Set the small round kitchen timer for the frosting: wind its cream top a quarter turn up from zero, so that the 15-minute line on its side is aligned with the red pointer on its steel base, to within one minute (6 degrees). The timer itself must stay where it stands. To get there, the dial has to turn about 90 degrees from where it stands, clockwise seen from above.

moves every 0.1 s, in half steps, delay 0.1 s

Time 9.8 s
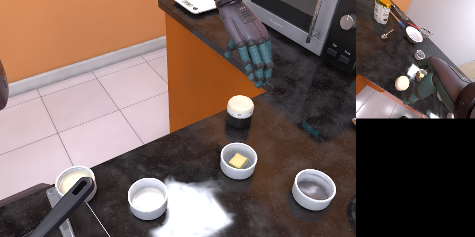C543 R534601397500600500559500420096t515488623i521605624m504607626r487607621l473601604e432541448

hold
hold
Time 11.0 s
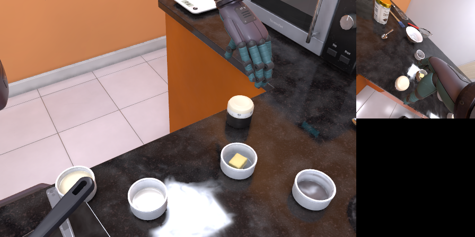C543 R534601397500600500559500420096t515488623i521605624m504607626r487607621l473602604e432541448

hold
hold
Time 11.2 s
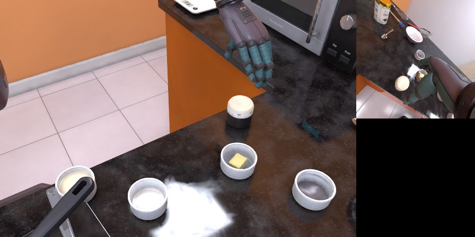C543 R534601397500600500559500420096t515488623i521605624m504607626r487607621l473602604e432541448

hold
hold
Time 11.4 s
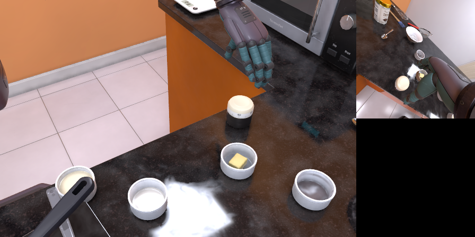C543 R534601397500600500559500420096t515488623i521605624m504607626r487607621l473602604e432541448

hold
hold
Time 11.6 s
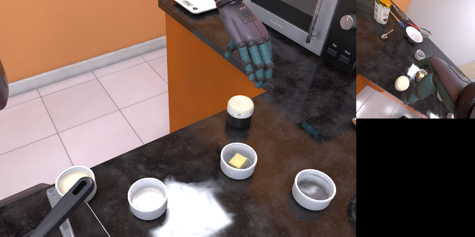C543 R534601397500600500559500420096t515488623i521605624m504607626r487607621l473602604e432541448

hold
hold
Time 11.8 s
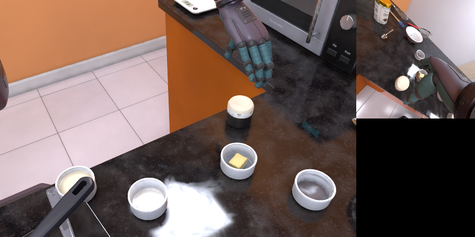C543 R534601397500600500559500420096t515488623i521605624m504607626r487607621l473602603e432541448

hold
hold
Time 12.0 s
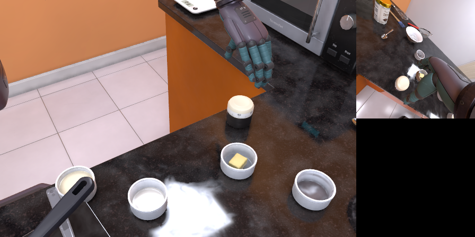C543 R534601397500600500559500420096t515488623i521605624m504607626r487607621l473602603e432541448

done
